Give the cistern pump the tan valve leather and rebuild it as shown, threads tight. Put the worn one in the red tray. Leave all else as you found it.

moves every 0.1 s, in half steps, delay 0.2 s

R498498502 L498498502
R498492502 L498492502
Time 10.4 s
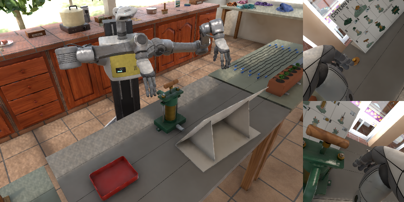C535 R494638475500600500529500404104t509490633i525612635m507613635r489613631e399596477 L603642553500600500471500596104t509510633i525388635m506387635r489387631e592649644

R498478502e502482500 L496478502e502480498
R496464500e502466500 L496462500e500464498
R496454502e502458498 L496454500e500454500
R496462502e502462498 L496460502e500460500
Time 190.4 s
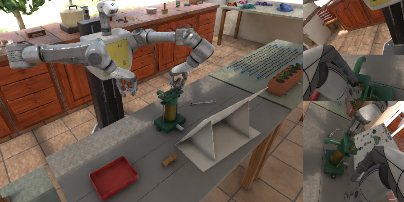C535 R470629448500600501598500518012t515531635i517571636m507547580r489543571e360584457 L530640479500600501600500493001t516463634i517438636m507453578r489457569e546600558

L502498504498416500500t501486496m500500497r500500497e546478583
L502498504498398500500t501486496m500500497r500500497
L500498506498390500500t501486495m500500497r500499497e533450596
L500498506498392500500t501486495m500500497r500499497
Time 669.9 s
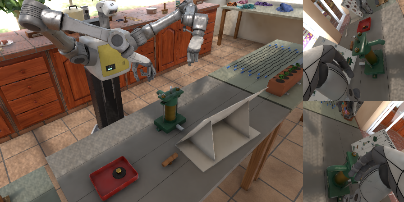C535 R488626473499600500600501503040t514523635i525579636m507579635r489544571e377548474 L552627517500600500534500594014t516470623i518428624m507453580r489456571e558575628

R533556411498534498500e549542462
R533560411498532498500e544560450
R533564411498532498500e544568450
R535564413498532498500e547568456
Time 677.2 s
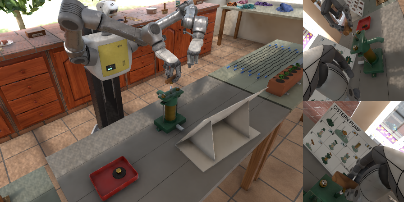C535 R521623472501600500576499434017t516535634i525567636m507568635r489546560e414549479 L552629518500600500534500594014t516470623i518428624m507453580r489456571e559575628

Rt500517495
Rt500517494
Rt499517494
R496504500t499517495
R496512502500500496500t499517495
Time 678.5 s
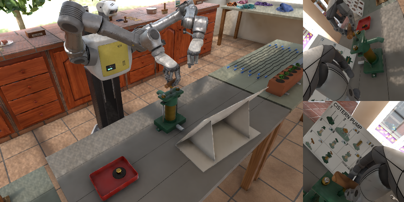C535 R521629471503600499575497434017t516534634i525567636m507568635r489546560e414551477 L552629518500600500534500594014t516470623i518428624m507453580r489456571e559575628

Rt499518494
R496502500500506500500t499517494
R496502500500518500500t499517494e517494515
R498502500502538500500t499517495
R498502500502564500500t499517495e554484548
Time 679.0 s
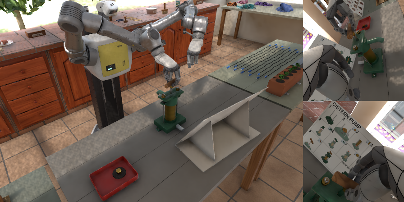C535 R521629472503600499573497432017t516535634i525567636m507568635r489546560e415551477 L552629518500600500534500594014t516470623i518428624m507453580r489456571e559575628

R498502500502582500500t499517495
R498502500502588502500t499517495
R496502500502590502500t499517495e581504566
R496502500502590502500t499518494
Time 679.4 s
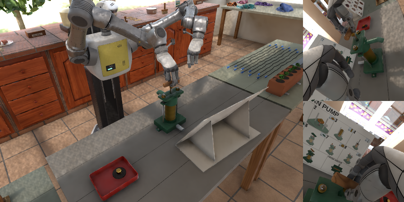C535 R521629472504600500535499406017t516535634i525566636m507568635r489546560e423548486 L552629518500600500534500594014t516470623i518428624m507453580r489456571e559575628

R496498500500570500500t499518494
R496496500500536500500t499518494
R496494500t498517494
R496492500t498518494
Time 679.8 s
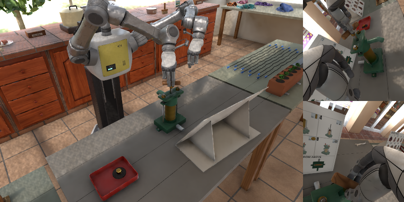C535 R521629471504600500482500402017t516534634i525566636m507568635r489546560e437549497 L552629518500600500534500594014t516470623i518428624m507453580r489456571e559576628

R496490500t498518494
Rt498518494
R496492500500502500500t498518494
Rt498518494m499493497
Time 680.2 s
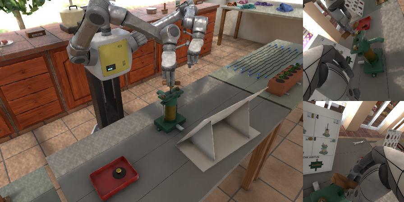C535 R521629471503600500481500402017t516534634i525566636m507568635r489546560e438549498 L552629518500600500534500594014t516470623i518428624m507453580r489456571e559575628

Rt498518494
Rt499509498i500496499m500496499
R496492500500498500500t500501500i500499500m501500500
Rt500499500i500501500m500501500
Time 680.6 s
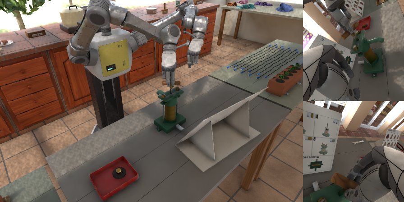C535 R521629471503600500480500402017t516534634i525566636m507568635r489546560e438550498 L552629518500600500534500594014t516470623i518428624m507453580r489456571e559575628

R496494500500502500500
Rt500500499i500501500m500501500
Rt500499500i500501500m500501500
R500490500500496500500t499495500i500505500m500505500r500500501
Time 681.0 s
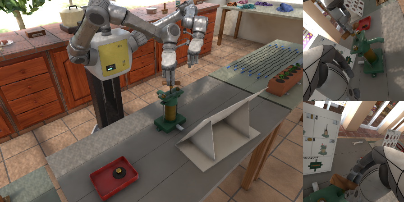C535 R521628471503600500480500402021t515532635i526568636m507570635r489546560e438549498 L552629518500600500534500594014t516470623i518428624m507453580r489456571e559575628

R502470500500492500500t499492500i500509500m500508500r500498505
R506462500500482500500t498490500i500511500m500510500r500499506e492492501
R514472499500470500500t498490500i500511500m500511500r500499506
R520486496500462500500t498490500i500511500m500511500r500499506
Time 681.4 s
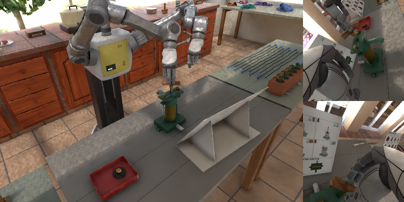C535 R522624471503600500484500401033t515526634i526574636m507576635r489545563e437549498 L552629518500600500534500594014t516470623i518428624m507453580r489456571e559575628

R522494494500460500500t498490500i500511500m499511500r500499505
R522494494500460500500t498489500i500511500m499511500
R522492496500460500500t498489500i500511500m500511500
R520492496500460500500t498490499i500509499m500509499r500500501
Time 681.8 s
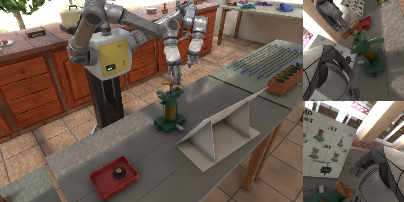C535 R527621470502600500510500401059t513514635i526588636m507590636r489544570e435548495 L552629518500600500534500594014t516470623i518428624m507453580r489456571e559575628

R520492496500458500500m500505499e492512479
R522494496500458500500m500501500
R522494494500460500500i500501500
R520498494500462500500
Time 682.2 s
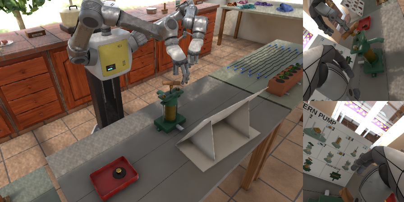C535 R532620470500600500539500408081t511503634i526599635m507600635r489544571e432550490 L552629518500600500534500594014t516470623i518428624m507453580r489456571e559575628

R520504496500462498500
R514524497500472498500
R506548498500486498500
R502552494e515522489
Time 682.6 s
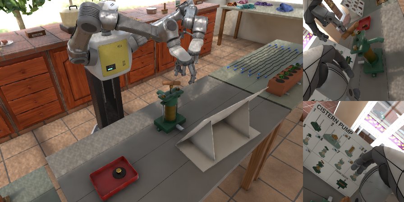C535 R537621469500600500563500422081t511502634i526599635m507599635r489544571e431554485 L552629518500600500534500594014t516470623i518428624m507453580r489456571e559576628

R505530484
R506506473
R504498468500500500500
R493498460t500503500
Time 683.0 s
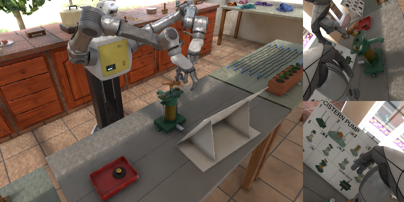C535 R538629466500600500565500424083t510501633i526599635m507599635r489544571e432558482 L552629518500600500534500594014t516470623i518428624m507453580r489456571e559575628

R480500453
R460498455
R435498467t500502501e448490474
R421498494e438476481
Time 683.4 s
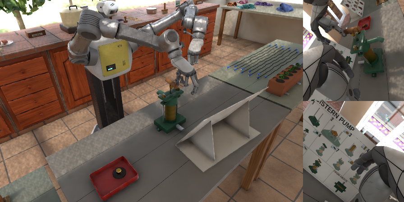C535 R537629458499600500565500424081t511502633i526599635m507599635r489544571e431560479 L552629518500600500534500594014t516470623i518428624m507453580r489456571e559575628

R426496530e445472492
R452498560t499496500e472476506
R488498577t499494499e508484521
R527500570t499493499e540496529
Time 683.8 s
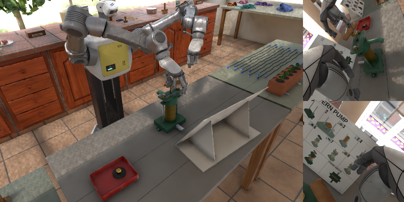C535 R523629459500600500565499424076t512508635i526599635m507599635r489544571e419556476 L552629518500600500534500594014t516470623i518428624m507453580r489456571e559575628

R560500550t499494499e565510531
R573500512
R568500475
R542498443t501503500
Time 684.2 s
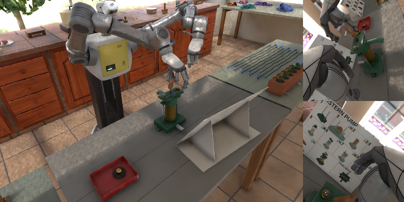C535 R530629471500600500565500424085t510498633i526599635m507599635r489544571e424554481 L552629518500600500534500594014t516470623i518428624m507453580r489456571e559576628

R506498425t501505500
R469498430t501506500e476510472
R436498449t501505500e450492470
R423498486t500503501e438480477
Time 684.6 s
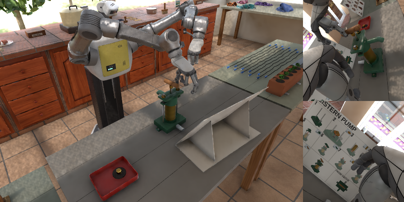C535 R537629460499600500565501424084t510500633i526599635m507599635r489544571e432560480 L552629518500600500534500594014t516470623i518428624m507453580r489456571e559575628

R424498526e441476488
R448498558t499497500e468476504
R482498576t499494500e501482518
R521500571t499493499e536492527
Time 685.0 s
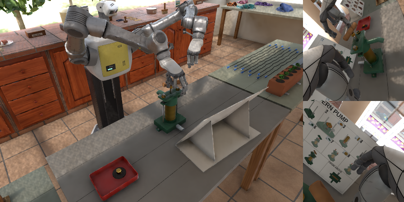C535 R523629459500600500565500424075t512509634i526599635m507599635r489544571e420556476 L552629518500600500534500594014t516470623i518428624m507453580r489456571e559575628

R556500552t499493499
R571500517
R571500479
R546498446t500502500
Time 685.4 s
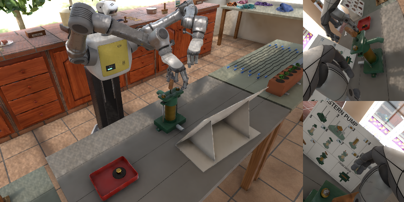C535 R530629471500600500565500424084t510499633i526599635m507599635r489544571e424554480 L552629518500600500534500594014t516470623i518428624m507453580r489456571e559575628

R512498427t500503501e511528483
R472498428t501504501e480512473
R440498446t501505501e451498468
R422498482t501503500e438484473
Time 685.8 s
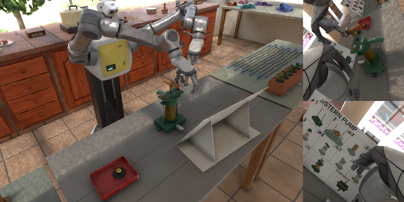C535 R537629460499600500565501424085t510499634i526599635m507599635r489544571e432560480 L552629518500600500534500594014t516470623i518428624m507453580r489456571e559575628

R421498520e441474486
R446498554e466474505
R480498576t499495499
R518500573t499493499
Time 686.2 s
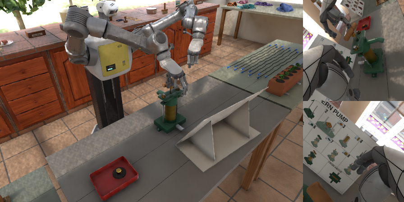C535 R523630458500600500565500424076t512508634i526599635m507599635r489544571e420556475 L552629517500600500534500594014t516470623i518428624m507453580r489456571e559575628

R552500554
R557500532t499496500
R531500514
R506498506t500501500
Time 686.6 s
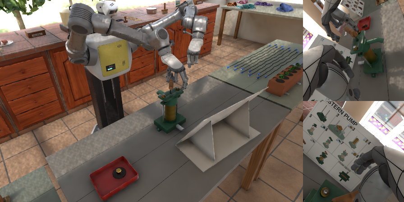C535 R529630471500600500565500424083t510500633i526599635m507599635r489544571e423554480 L552629518500600500534500594014t516470623i518428624m507453580r489456571e559576628

Rt500503500
R496496500t501504501
Rt501504501
Rt501504501
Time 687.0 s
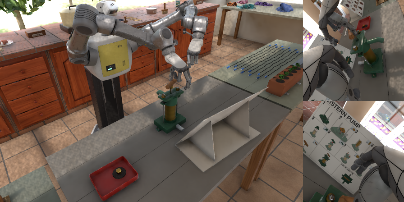C535 R531630472500600500565500424084t510499633i526599635m507599635r489544571e427555481 L552629518500600500534500594014t516470623i518428624m507453580r489456571e559575628

R500498498t501505501
Rt501506500
hold
Rt501506500
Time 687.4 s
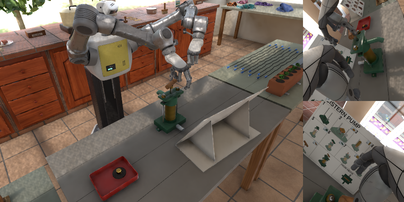C535 R532630472500600500565500424084t510500634i526599635m507599635r489544571e427555481 L552629518500600500534500594014t516470623i518428624m507453580r489456571e559575628

hold
Rt501505501
R506498494
R528498474e530518504
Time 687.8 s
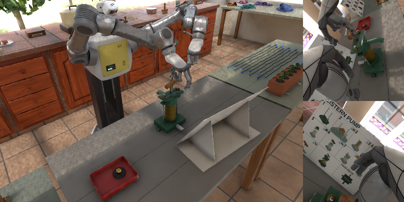C535 R532630472500600500565500424082t511502633i526599635m507599635r489544571e428555481 L552629518500600500534500594014t516470623i518428624m507453580r489456571e559575628

R542500453e540530501
R527500432t501506501
R494500424
R453498435t501505500
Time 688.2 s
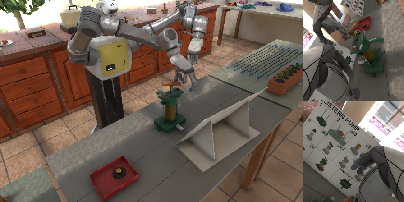C535 R538630466499600500565501424082t511502634i526599635m507599635r489544571e432558482 L552629518500600500534500594014t516470623i518428624m507453580r489456571e559575628

R427496465
R418496506t500499499e439474485
R433498541t499496500
R465500569t499493500
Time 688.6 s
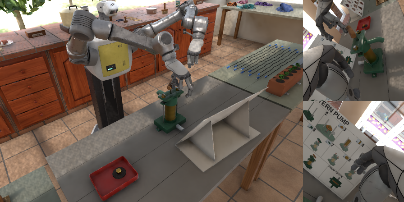C535 R529630455500600500565500424073t512510634i526599635m507599635r489544571e425559475 L552629517500600500534500594014t516470623i518428624m507453580r489456571e559575628

R498500576t499491500
R527500562t499491499
R543498543t499493499e550504528
R552500526
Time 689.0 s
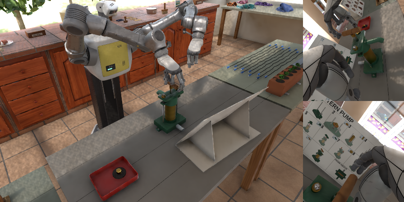C535 R524630468500600499565500424079t511504634i526599635m507599635r489544571e419554477 L552629518500600500534500594014t516470623i518428624m507453580r489456571e559575628

R549498514
R534498499t500502500
R523498488t501506500
R517498483t501509501
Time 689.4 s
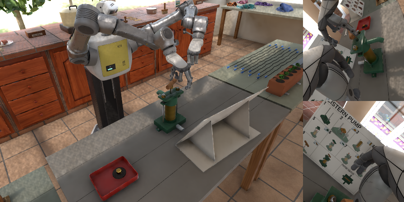C535 R533630473499600500565501424089t510495633i526599635m507599635r489544571e429555482 L552629518500600500534500594014t516470623i518428624m507453580r489456571e559576628

R513498483t502512501
R511498483t502514501
R511498483t503517501
R511498481t503519501
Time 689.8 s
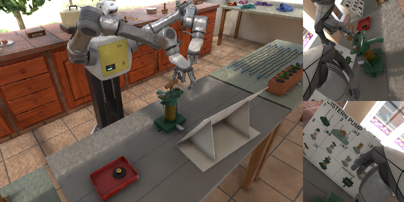C535 R536630471499600500565501424092t509492632i526599635m507599635r489544571e432558482 L552629518500600500534500594014t516470623i518428624m507453580r489456571e559576628

R510498479t503521501
Rt504524501
Rt504527500
Rt505528500
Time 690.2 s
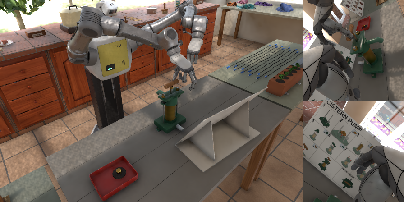C535 R537630470499600500565501424093t509490632i526599635m507599635r489544571e433559482 L552629518500600500534500594014t516470623i518428624m507453580r489456571e559576628

Rt505529500
Rt505530500
R505500486t504525501i500506500m500506500 L504500498500496500500t500502500i500498500
R496500496t503522502i500509500m500509500 L510496503500482500500t499506500i499495500
R486492505t503519504i500508501m500512500e486484505 L517492511500470500500t499509500i499492500
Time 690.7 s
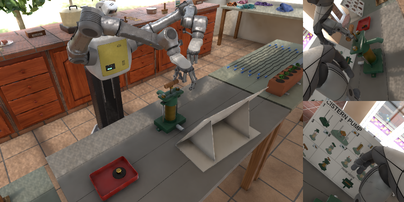C535 R537630470499600500565501424092t509492633i526600635m507599635r489544571e433559482 L552629518500600500533500594014t516470623i518428624m507453580r489456571e559576627

R483472511t502517504i500507500e483476509 L517488517500464500500t498511501i499490501
R475452508t502514504e474474506 L513484519500464500500t498511505i499489505
R451444492t501510503e453474494 L512484519500464500500t497515508i500492507
R426452472t500498500e432476479 L513484519500464500500t497511510i500493509
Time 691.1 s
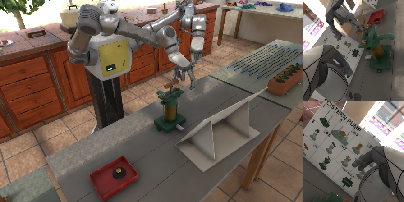C535 R535627472500600500565500424095t510500635i526611635m507612635r489544571e431556483 L556628520500600500513500599029t514480623i516418624m507453580r489456571e558575632

R406472457t498486497e417482468 L513484515500464498500t498509506i500492507
R398490450t498485496i500502499e409490463 L515486515500464498500t498508503i500491504
R396500448t498488497e407498463 L515488517500464498500t499508500i500487501
R396500448e405504465 L517488519500464500500t498511500i500490501
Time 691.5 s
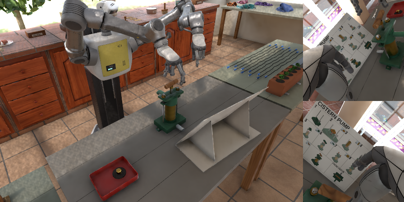C535 R520619466500600500565499424097t510499635i526610636m507612635r489544571e417550480 L559625524500600500487500599049t511494634i516406635m507453580r489456571e556573637

R396500450e403508469 L517488519500464500500t498511499i500487499
R394498450e402512473 L517486517500464498500
R394500448e402516477 L515486517500464498500
R394500448e402522481 L515486515500464500500
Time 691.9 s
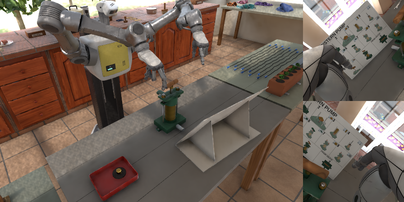C535 R499619456500600500565499424104t509490633i525608636m507612635r489544571e396550473 L564623527499600499462500592070t509508633i516390635m507453580r489456571e555573641

R396500448e403526485 L515488515502464500500t500501500
R396498448e403528489 L515490515502468498500
R396498450e405532495 L507492510502482498500
R398500452e410534499
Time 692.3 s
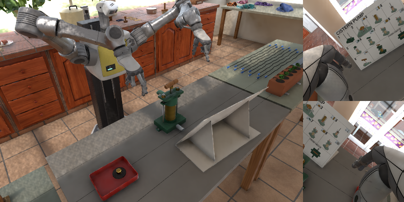C535 R477620445500600500565500424104t509490633i525608636m507612635r489544571e373554470 L567620530500600500439500579073t509510633i516389635m507453580r489456571e554572641

R408500455e420536502 L498498500500500500500
R425500464e438530503
R456500481e468516502
R486498495
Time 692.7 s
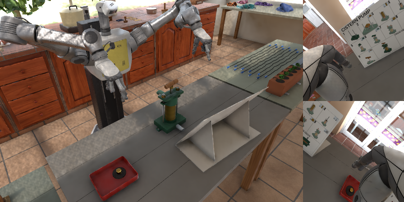C535 R457620436501600500565500424104t509490633i525608636m507612635r489544571e353561470 L568620531500600500435500576073t509510633i516389635m507453580r489456571e554571641

hold
hold
hold
hold
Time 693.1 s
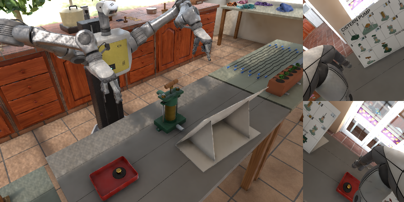C535 R454620434500600500565500424104t509490633i525608636m507612635r489544571e349564470 L568620531500600500435500576073t509510633i516389635m507453580r489456571e554571641

R496498502
L498498502
hold
hold
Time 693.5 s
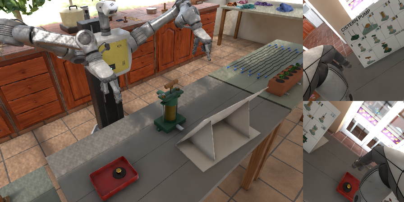C535 R454620434500600500565500424104t509490633i525608636m507612635r489544571e349563470 L568620531500600500435500576073t509510633i516389635m507453580r489456571e554571641

R498498502 L498498502
hold
hold
hold
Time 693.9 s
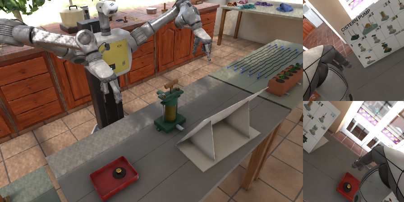C535 R454620434500600500565500424104t509490633i525608636m507612635r489544571e349563470 L568620531500600500435500576073t509510633i516389635m507453580r489456571e554571641

hold
hold
hold
hold
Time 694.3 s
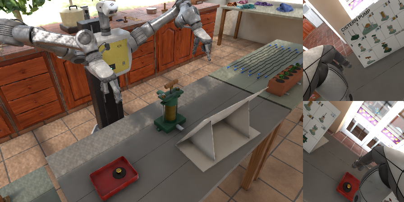C535 R454620434500600500565500424104t509490633i525608636m507612635r489544571e349563470 L568620531500600500435500576073t509510633i516389635m507453580r489456571e554571641

done
